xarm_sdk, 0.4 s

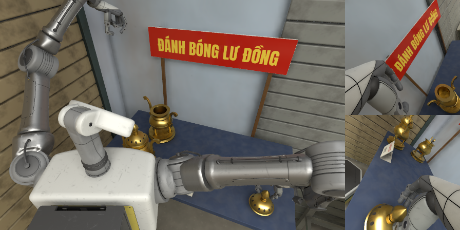R 198 -601 102, 1 -1 -100, 68 74 0, 40, tips 14 22 134, 26 79 136, 7 78 135, -11 44 70. L 687 58 646, 0 0 -100, -62 79 0, 15, tips 16 -28 122, 18 -73 123, 7 -47 80, -11 -43 71. Base. Camera -305 -232 944, 78 4 -62, 2 -100 -3
right.set_servo_cartesian([198.1, -601.4, 102.3, 180.0, 0.6, 137.4])
right.set_gripper_position(330)
right.move_thumb(13.9, 22.2, 134.4)
right.move_index(25.6, 79.1, 135.7)
right.move_middle(7.1, 78.4, 135.4)
right.move_ring(-11.0, 43.8, 70.2)
left.set_servo_cartesian([687.3, 58.5, 646.2, 179.8, 0.1, -141.8])
left.set_gripper_position(125)
left.move_thumb(16.0, -28.5, 122.3)
left.move_index(17.6, -72.6, 123.3)
left.move_middle(6.9, -47.2, 80.0)
left.move_ring(-10.6, -43.3, 71.4)
base.move(0.0, 0.0, 0.0)

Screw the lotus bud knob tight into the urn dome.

right.set_servo_cartesian([199.1, -601.5, 100.7, 179.7, 0.1, 186.8])
right.move_thumb(13.8, 22.5, 134.4)
right.move_index(25.6, 78.1, 135.7)
right.move_middle(7.1, 78.4, 135.3)
right.move_ring(-11.0, 44.0, 70.3)
left.set_servo_cartesian([688.2, 57.6, 645.8, 179.7, 0.1, -141.8])
left.set_gripper_position(122)
left.move_thumb(16.3, -28.7, 122.1)
left.move_index(17.4, -72.4, 123.3)
left.move_middle(6.9, -47.3, 80.2)
left.move_ring(-10.7, -43.3, 71.5)
base.move(0.0, -0.1, 0.0)
